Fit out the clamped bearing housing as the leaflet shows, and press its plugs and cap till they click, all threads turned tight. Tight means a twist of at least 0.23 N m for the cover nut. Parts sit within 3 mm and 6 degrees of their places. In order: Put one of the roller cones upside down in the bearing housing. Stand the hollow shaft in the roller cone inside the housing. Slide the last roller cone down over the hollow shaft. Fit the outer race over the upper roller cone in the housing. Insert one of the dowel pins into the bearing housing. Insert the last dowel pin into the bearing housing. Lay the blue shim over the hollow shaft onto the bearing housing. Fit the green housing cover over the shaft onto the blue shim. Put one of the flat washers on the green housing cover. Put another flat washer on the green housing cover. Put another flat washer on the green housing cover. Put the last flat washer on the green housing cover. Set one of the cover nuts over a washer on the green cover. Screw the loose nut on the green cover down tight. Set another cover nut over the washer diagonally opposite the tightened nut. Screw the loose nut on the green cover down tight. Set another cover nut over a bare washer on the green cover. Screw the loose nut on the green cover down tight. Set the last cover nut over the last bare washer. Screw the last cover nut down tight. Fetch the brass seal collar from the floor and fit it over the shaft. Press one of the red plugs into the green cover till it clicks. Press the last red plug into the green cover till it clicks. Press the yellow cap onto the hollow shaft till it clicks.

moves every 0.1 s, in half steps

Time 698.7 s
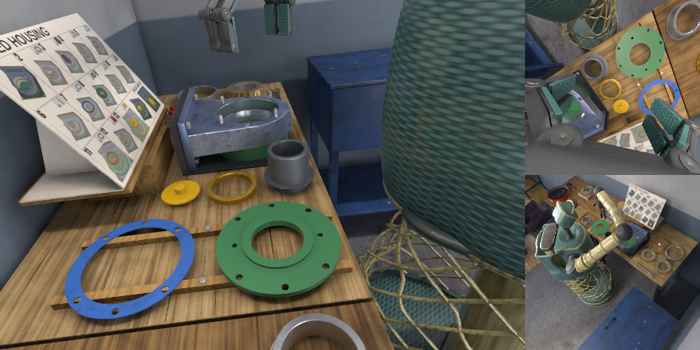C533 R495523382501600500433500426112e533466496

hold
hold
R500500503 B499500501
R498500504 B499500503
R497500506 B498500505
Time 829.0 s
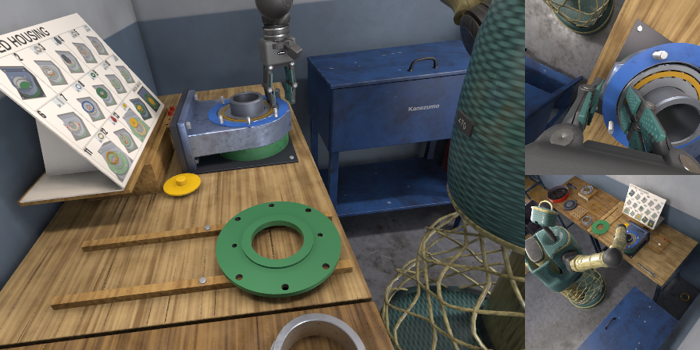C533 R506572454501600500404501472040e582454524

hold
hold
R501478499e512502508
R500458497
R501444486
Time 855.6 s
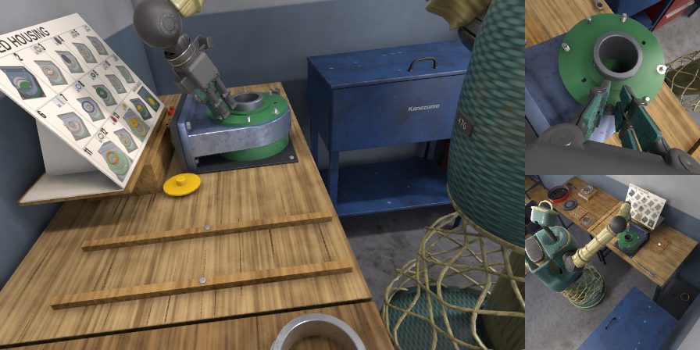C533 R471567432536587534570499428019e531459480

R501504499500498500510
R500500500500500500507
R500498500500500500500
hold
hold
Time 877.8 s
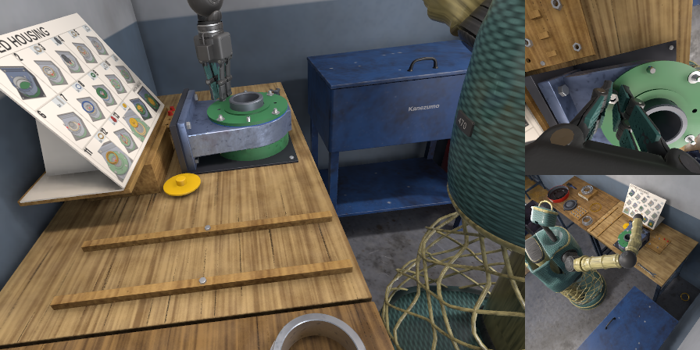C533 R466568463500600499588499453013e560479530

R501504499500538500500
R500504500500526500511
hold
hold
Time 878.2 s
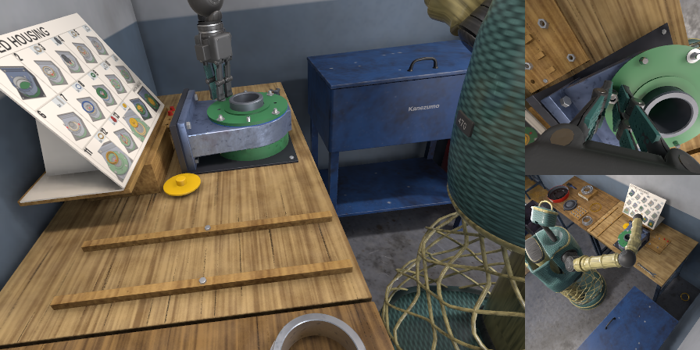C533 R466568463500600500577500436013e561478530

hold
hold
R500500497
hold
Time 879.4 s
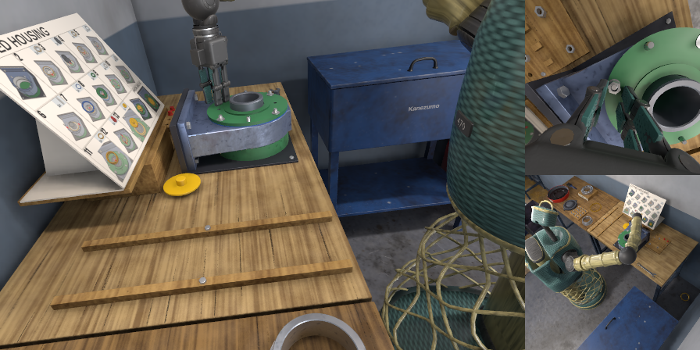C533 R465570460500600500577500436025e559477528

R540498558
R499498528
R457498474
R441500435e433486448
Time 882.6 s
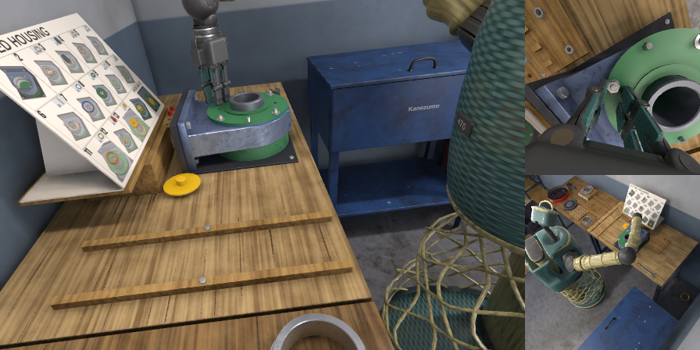C533 R465569460500600500576500436025e559477528

R539500554e549518542
R503500530e508512512
R460498480
R440500441
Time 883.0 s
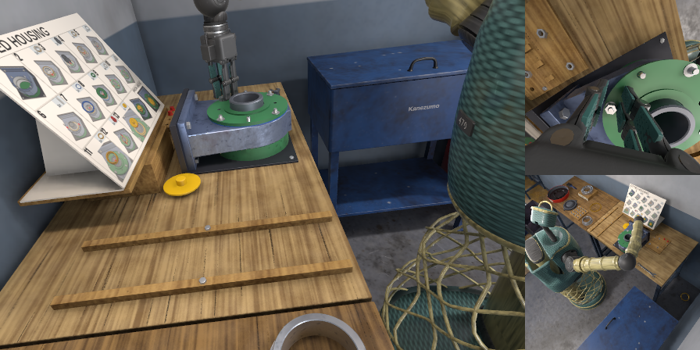C533 R467569466500600499577499436026e562479531

R456500449
R484500474
R502500493
hold
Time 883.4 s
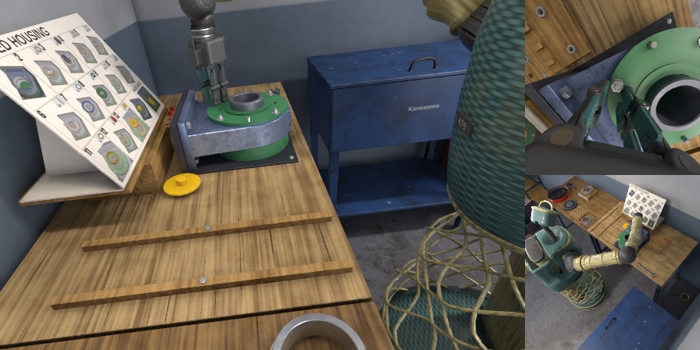C533 R463570459501600500576499435024e556477526

hold
hold
R514498515
R526498528e531510528
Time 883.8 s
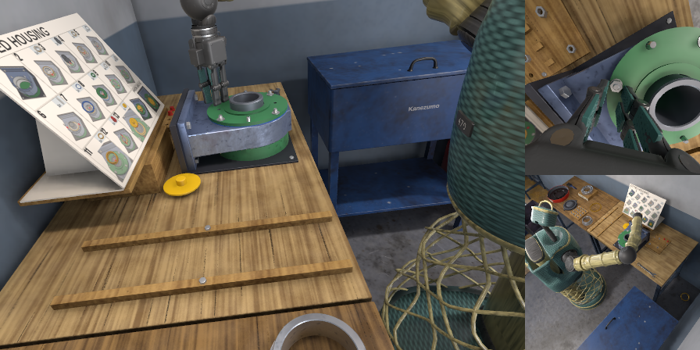C533 R463570459500600500576500435024e557477527

R520498522
R507500507500500500476
hold
hold
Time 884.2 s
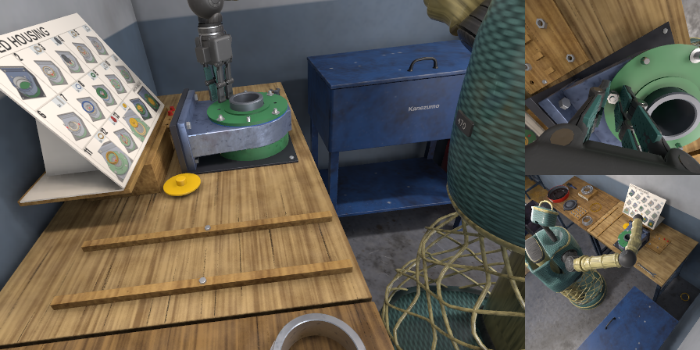C533 R466569463500600500576500435019e560478530

hold
hold
hold
R500498500500510500500
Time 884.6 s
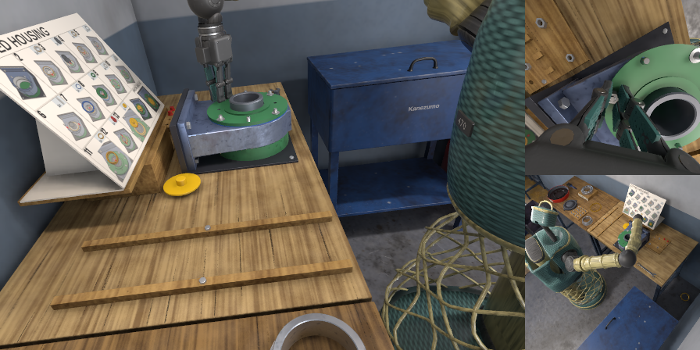C533 R466569463500600500576500435013e560478530

R500498500500520500500
R500498500500524500500
R500498500500524500500
R500498500500516500500
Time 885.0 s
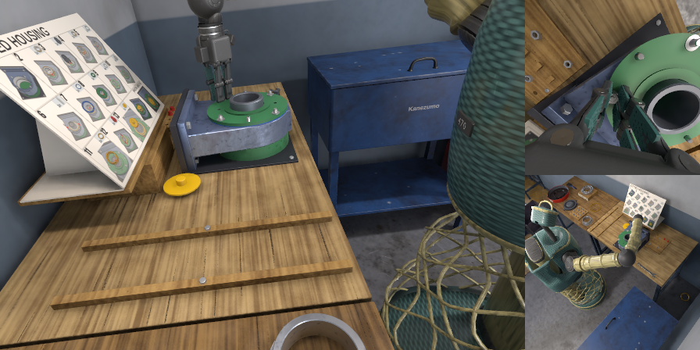C533 R466569463500600499566499425013e560477529

hold
R500498500501504501500
hold
hold
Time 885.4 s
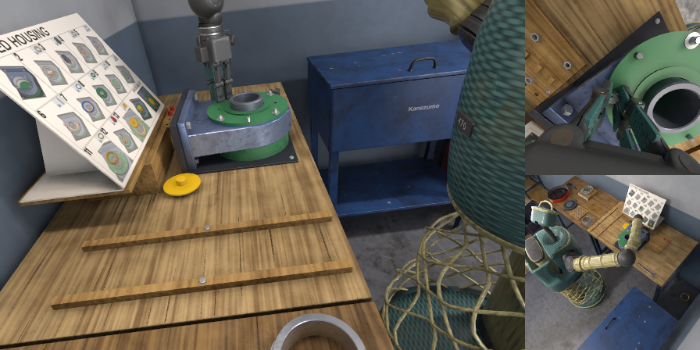C533 R466569463500600500565500424013e560476529

R500498500500502500513
hold
hold
hold
hold
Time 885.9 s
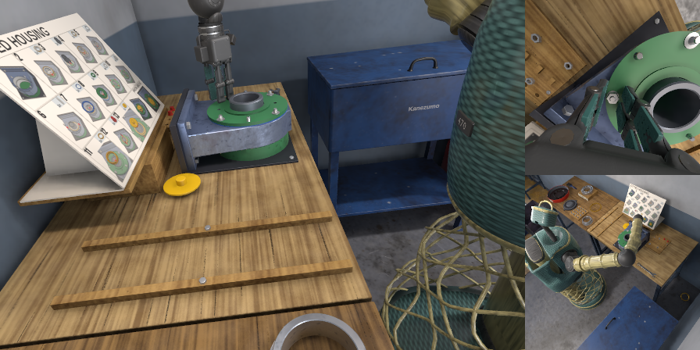C533 R466569463500600499564500423027e561476529

hold
hold
R500484500
R498470504501502499500e506496500
R492468518500508500500
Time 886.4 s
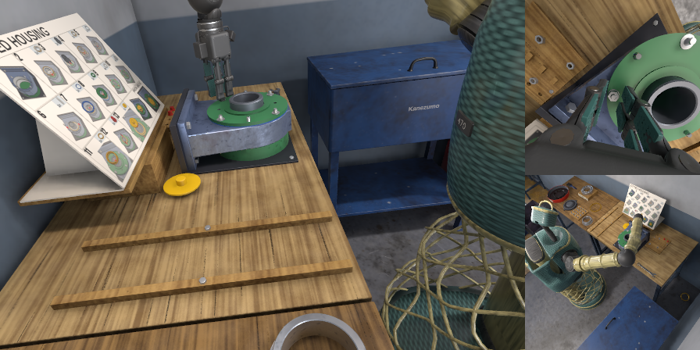C533 R466566464500600500564500423027e561476529

R481480536500514500500
R471498560500522500500
R460516578500528500500
R455534587500530500500e492526512
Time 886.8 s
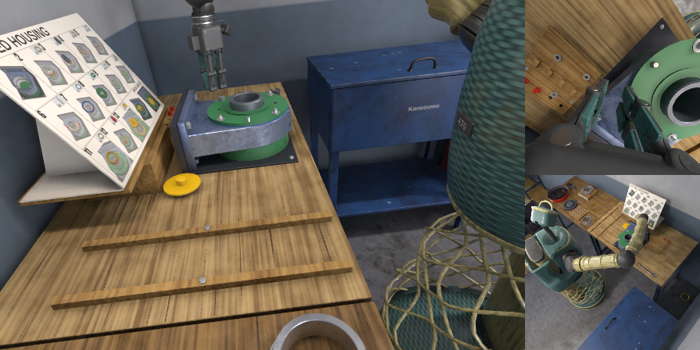C533 R460565475500600499551499414027e562477530

R454548591500530500500e487534512
R455558590501530501500e484536509
R458560587501530501500e480534505
R460558580501530501500e479532503
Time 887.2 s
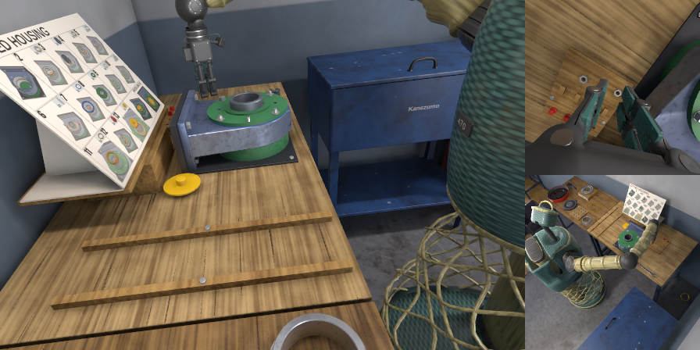C533 R450577495500600499530499405027e559484532

R463556572501528501500e476532500
R475544553501520501500e482524501
R483530535501514501500e489516500
R492512515
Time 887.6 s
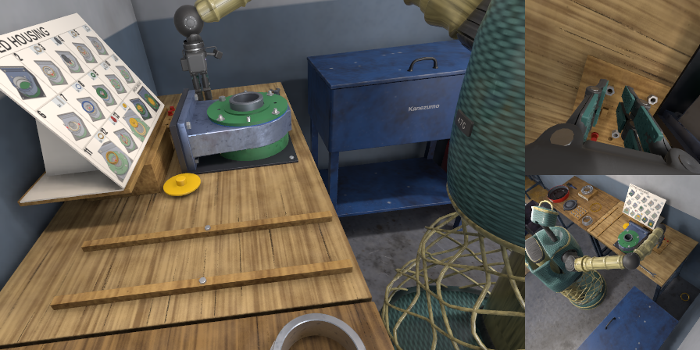C533 R444587508500600499514499401027e555490532

hold
hold
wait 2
R500498497
hold
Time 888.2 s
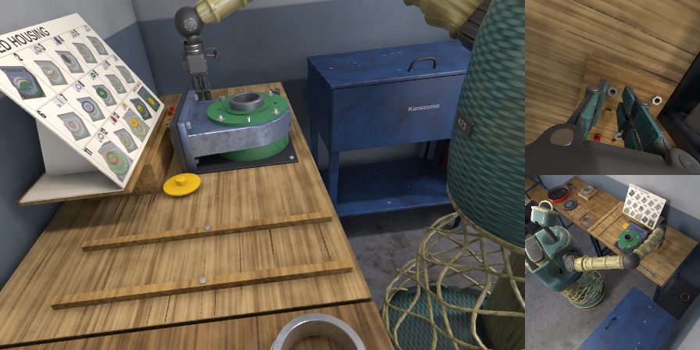C533 R444587508500600500514500401027e555490532

hold
R500500497
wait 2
R501512499500502500494
R501526499500504500500
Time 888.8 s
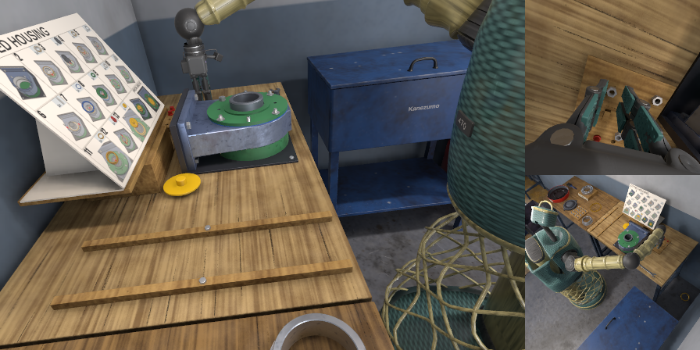C533 R444588508500600500513500401026e554490532

R500530500500504500500
R499524499
R500514497
R501504499500500500488
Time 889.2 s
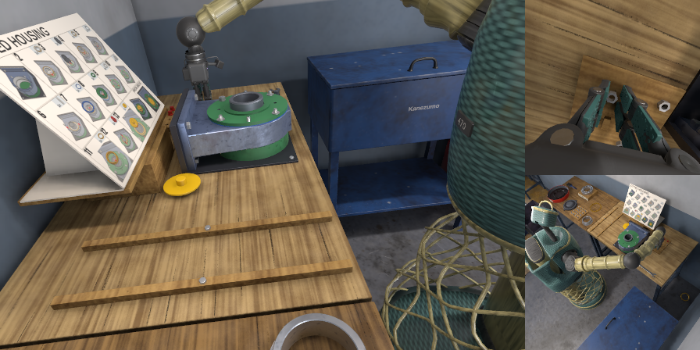C533 R444594508500600500512500401017e553492532

hold
hold
hold
R500498497500500500495
R500498497500500500504
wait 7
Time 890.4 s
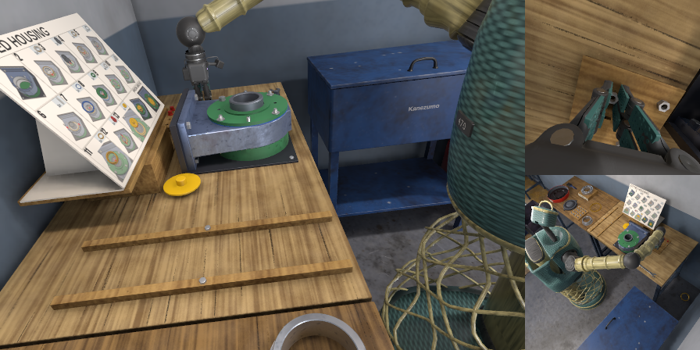C533 R444594508500600499511499401013e553492532

R503480494
R509460489500498500500e514486503
R521442473500486500500e522480507
R533434456501472499500e532474508
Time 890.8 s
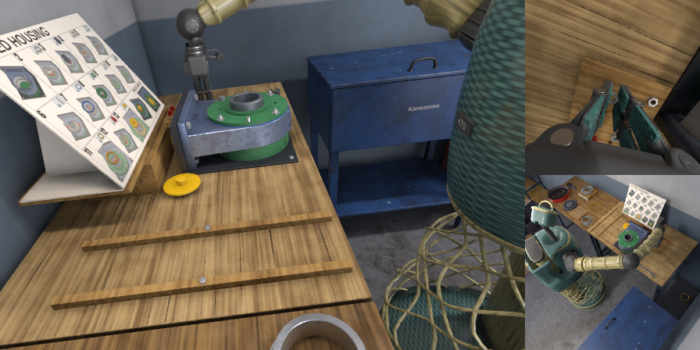C533 R446587505500600499516499401013e556489533

R544432441501456499500
R552434433500444500500
R557440426499440499500
R560448423500444497500e529484508
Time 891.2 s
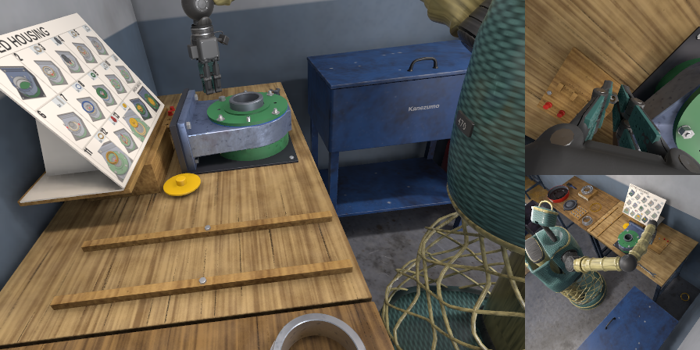C533 R457572491499600500551500414013e564483535

R562454419500444497500e527488508
R563458418499446499500e521488505
R563462415499446499500e518484502
R565468414499446499500e513486499
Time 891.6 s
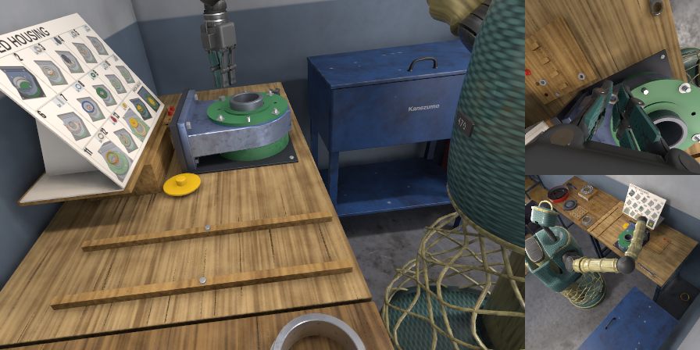C533 R470563474499600500581501442013e570479536

R565474414500446497500e509488498
R566478412500446497500e503488494
R568484411499442499500e499488493
R568490411499440499500e492492491
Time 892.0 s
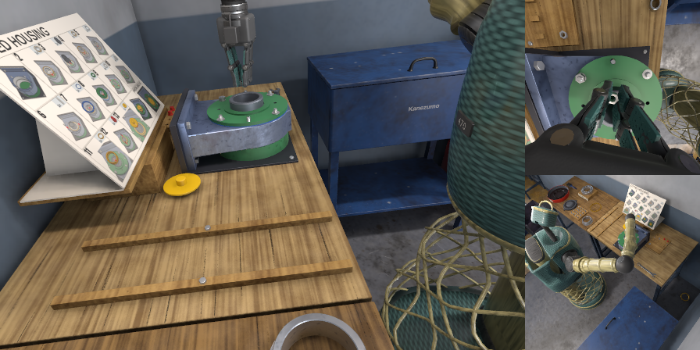C533 R484558455499600500598501479013e571476535

R566498412499436499500
R563508415500434497500
R553516427500440497500
R541522444497448497500e475508490
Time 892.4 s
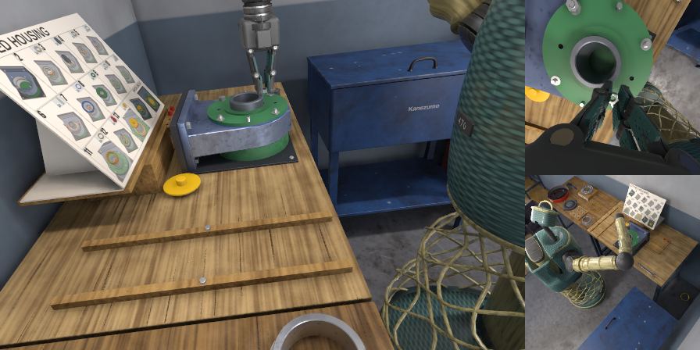C533 R497559438500600501597500525013e567474532

R530528459497466497500e478514496
R521528473499482499500
R511516485
hold
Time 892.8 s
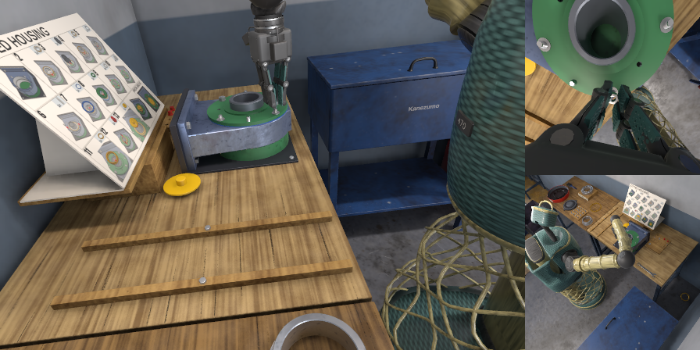C533 R502564432501600500591499542013e563475530

R501500499
hold
hold
hold
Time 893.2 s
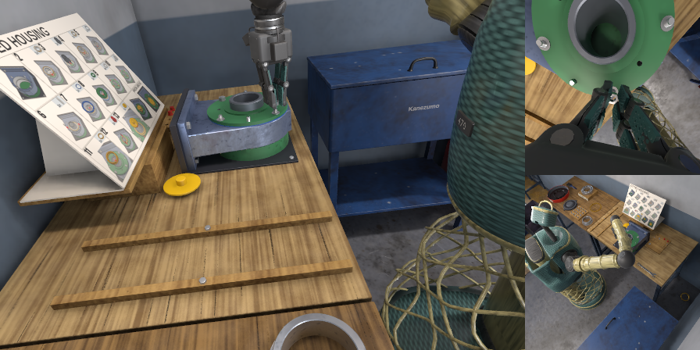C533 R502564432501600500591499542013e563476530

R500506500
R500512500
R500516500
R500514500
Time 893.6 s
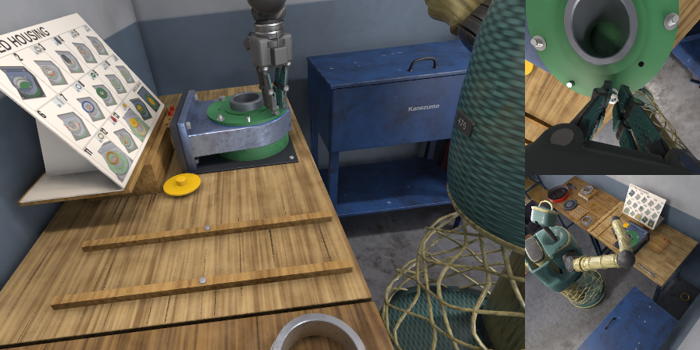C533 R502567432501600500591499542013e563476530

R500512500
R500510500
R501504499500508500500
R501504499500518500500
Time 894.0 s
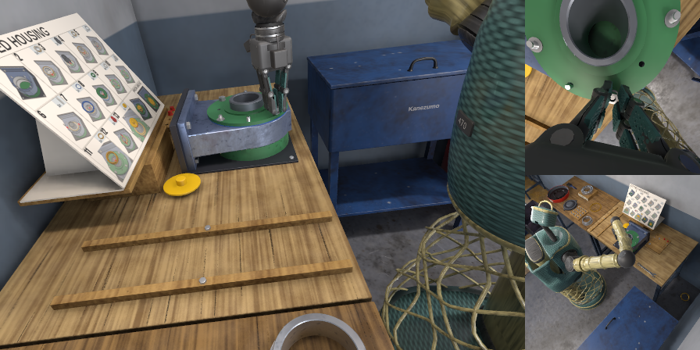C533 R502568432501600500593500538013e562476530

R501504499500532500500e500496497
R501504499500548500500
R501504499500564500500
R501504499500576500500e505480490
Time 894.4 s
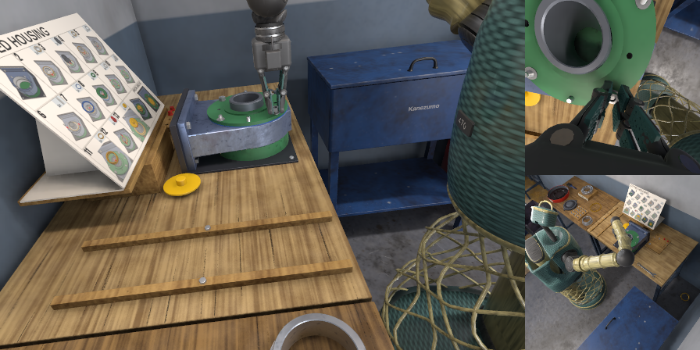C533 R502568432500600500600500500013e563473529

R501504499500582500500
R501504499500580500500e505478487
R501504499500568500500
R501504499500554500500
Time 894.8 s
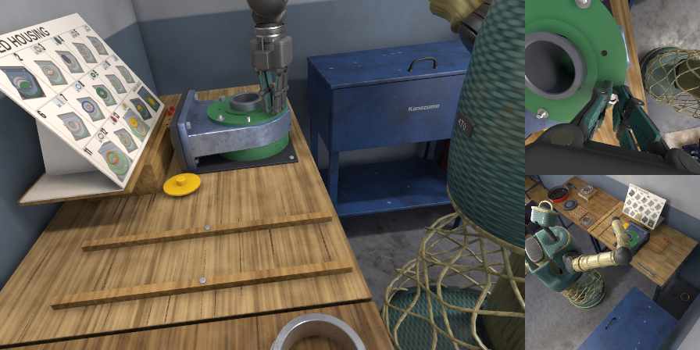C533 R502568432500600500586500449013e564469526

R501504499500540500500
R501504499500526500511
R501504499500514500500
hold
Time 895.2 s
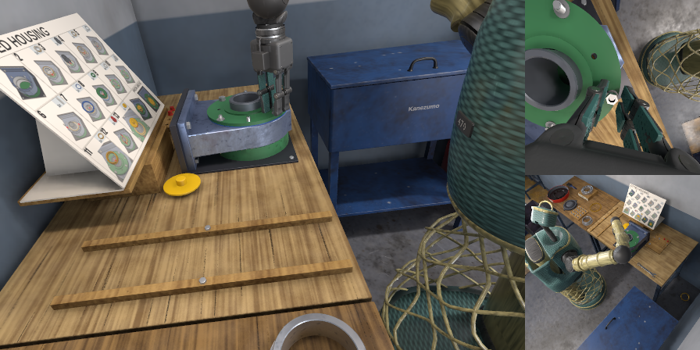C533 R502569432500600500576500435024e565466524

hold
R499500499
R492500491e490504501
R485502484e481502491
R484504479
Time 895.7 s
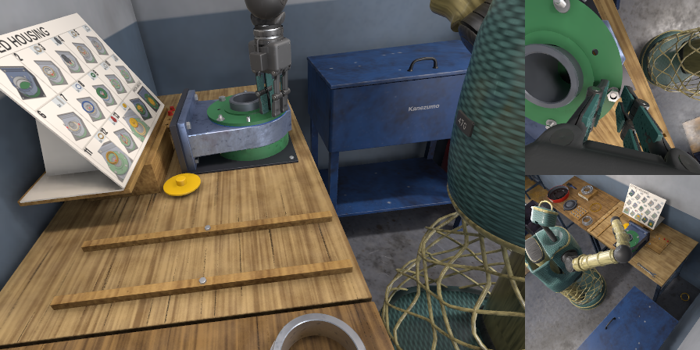C533 R501569431500600500576500435024e562466523

R487502480
R495500483
R509500492
R537500526
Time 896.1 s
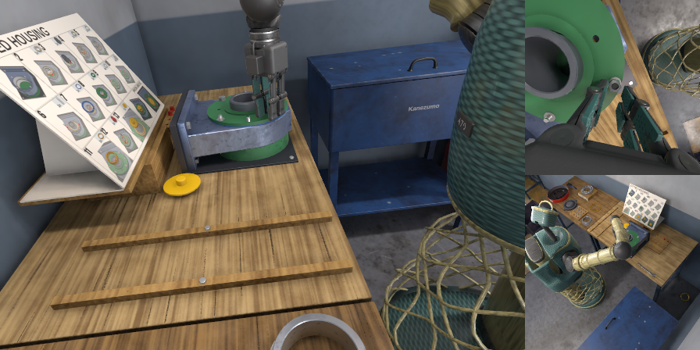C533 R499569427500600500576500435025e560465520

R558500558e568522562
R541498557e556526555
R500498530e515514519
R456500475e463492472
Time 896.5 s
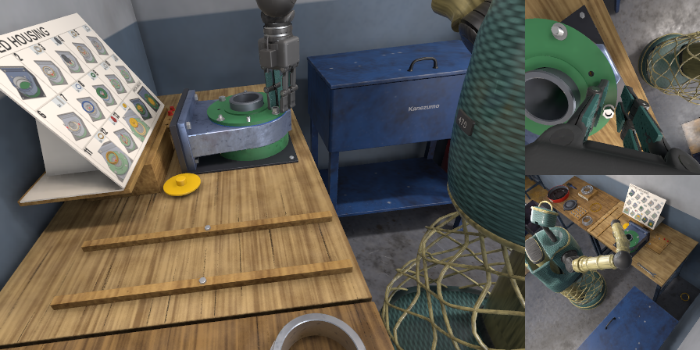C533 R506569437499600499576500435024e569469529

R439500434e429478437
R459500440e446480450
R503500473
R546500523
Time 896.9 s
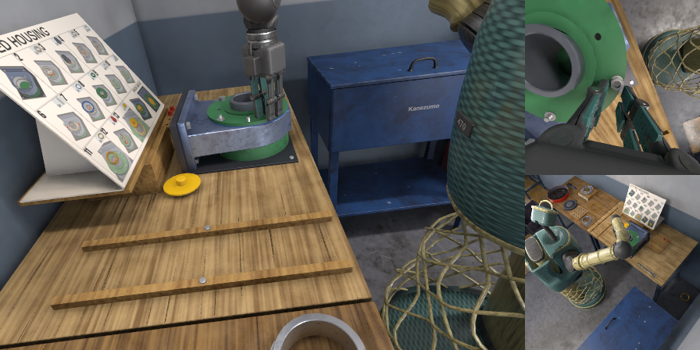C533 R499569427501600500576499435024e560465520

R560498559e572520561
R539498554e557524553
R500498527e516514521
R457498477e463490472
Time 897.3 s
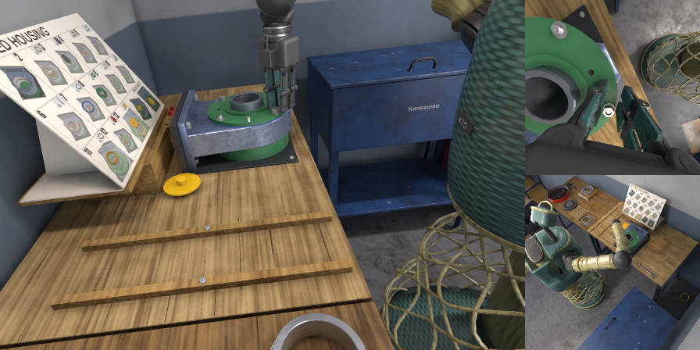C533 R505569437500600499576500435024e569469529

R440502438e430478439
R460502442e444480448
R503500473
R546498523
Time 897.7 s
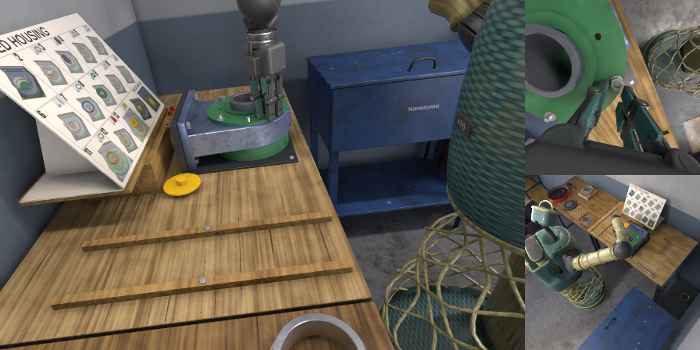C533 R499569427501600500576499435024e560465520

R560498559e570520561
R539498554e557524553
R499496528e518512519
R459498476e463492474
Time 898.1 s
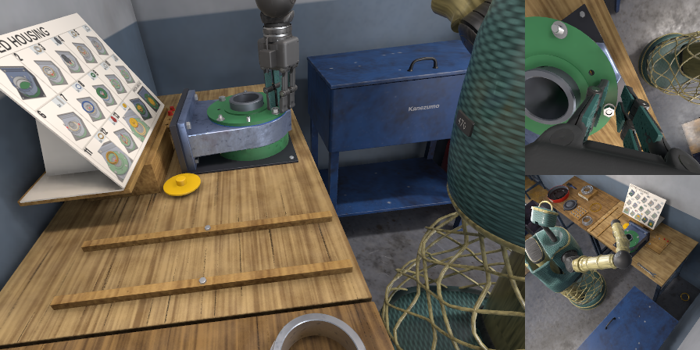C533 R505569437500600499576500435025e569469529

R440500438e428478439
R461502443e446478447
R504502472e485488481
R544500522e536506530
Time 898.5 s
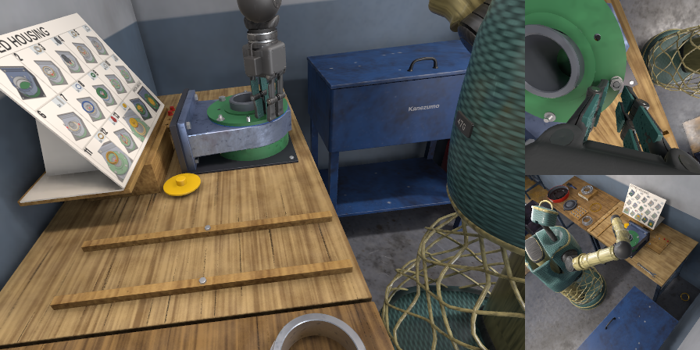C533 R499569427501600500576500435025e560465520

R560498559e570520561
R540498556e557522551
R500498527
R457498477
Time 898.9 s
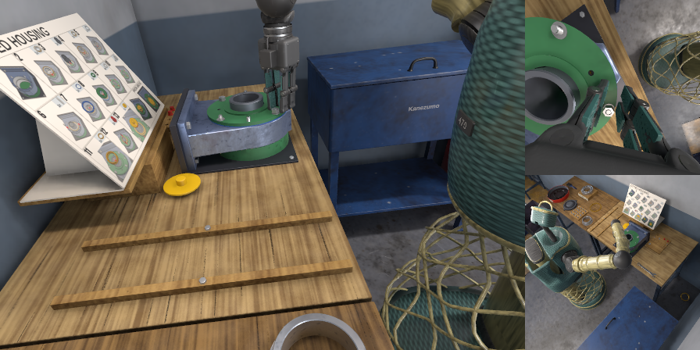C533 R506569437500600499576500435025e569469529

R440500438
R460500442e443482449
R501502472
R544500525
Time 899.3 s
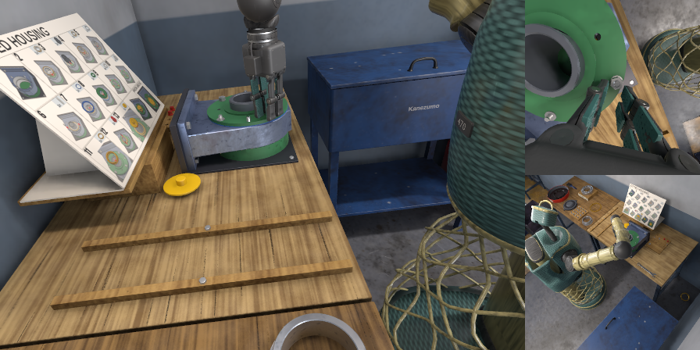C533 R499569427501600500576500435024e560465520

R560498559
R539498554e556524552
R499498525
R457500477
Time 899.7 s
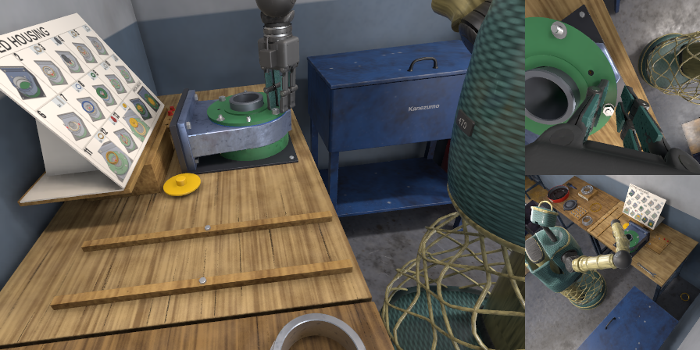C533 R505569437500600499576500435024e569469529

R439500439
R457502447e447484454
R485500475
R503502494
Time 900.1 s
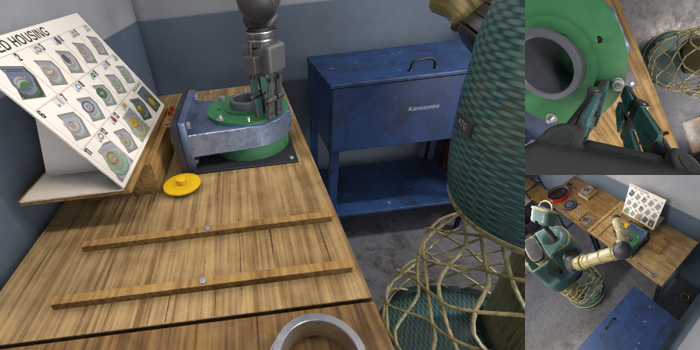C533 R498569428501600500576499435024e559465520

hold
hold
hold
R515498516
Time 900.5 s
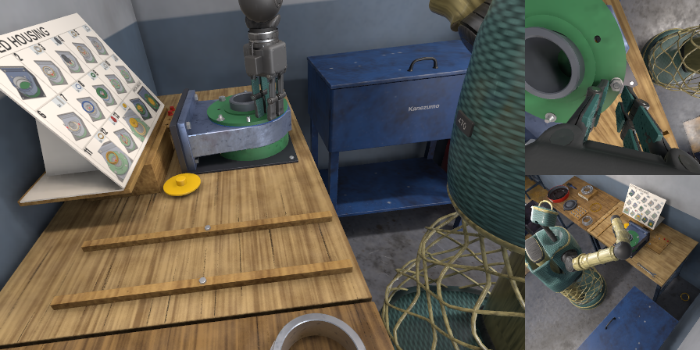C533 R499569428500600500576500435024e560465520

R527498529
R520498522
R507498507500500500476
hold
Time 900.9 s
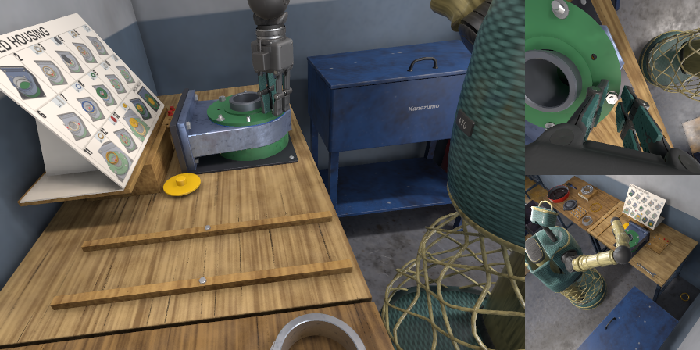C533 R502569432500600500576500435022e565466525

hold
hold
hold
hold
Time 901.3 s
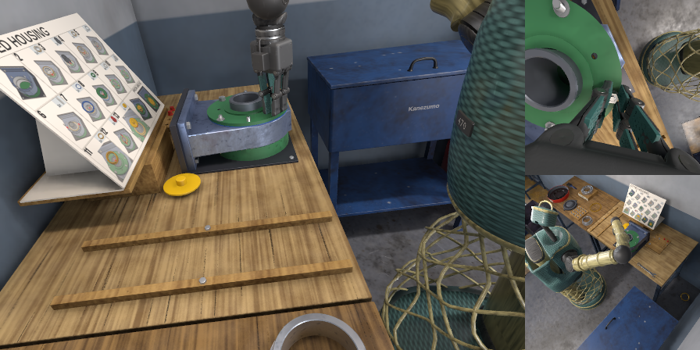C533 R502569432500600500576500436013e565466524

R500500500500510500500
R500500500500520500500
R500500500500526500500e502496496
R500500500500524500500
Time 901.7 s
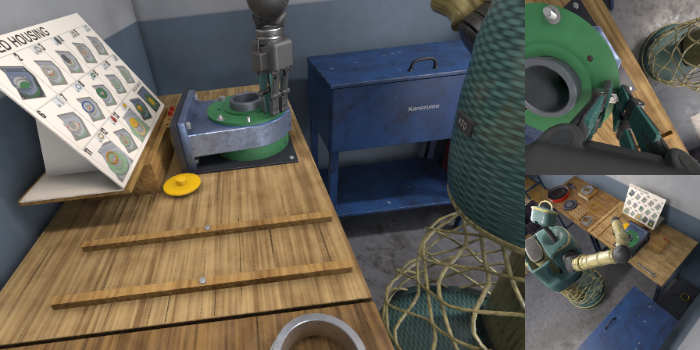C533 R502569432500600500568500426013e565465524

R500500500500516500500
hold
hold
R500500500500502500513
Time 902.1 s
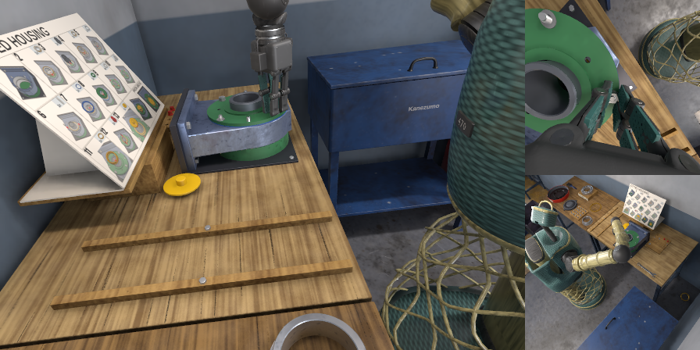C533 R502569432500600500565500424013e565465524

hold
hold
hold
hold
hold
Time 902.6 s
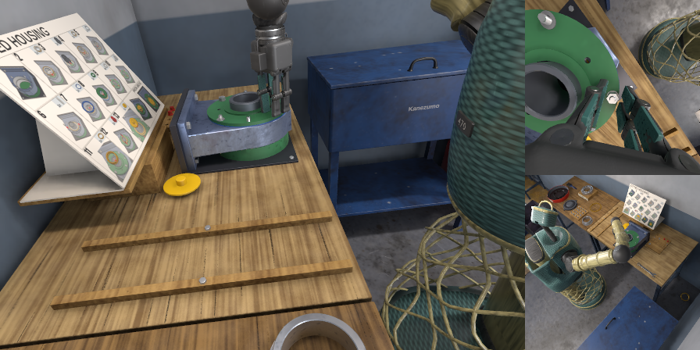C533 R502569432500600499564499423027e565465524

R500480500
R494460503500502500500
R475450517500510500500e517492504
R452452536500518500500e512498508
